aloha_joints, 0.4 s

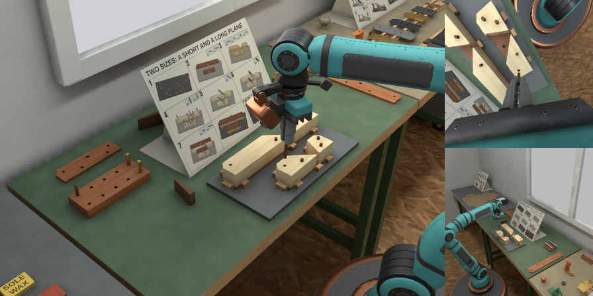R joints 10 -24 117 0 88 -51, 403 -61 998, 0 0 -100, -65 76 0, 7. Base. Camera 340 978 1730, 17 -79 -60, -98 -20 -1
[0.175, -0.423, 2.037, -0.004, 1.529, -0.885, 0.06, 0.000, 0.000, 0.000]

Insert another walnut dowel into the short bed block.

[0.173, -0.419, 2.048, -0.008, 1.523, -0.883, 0.00, 0.000, 0.000, 0.000]
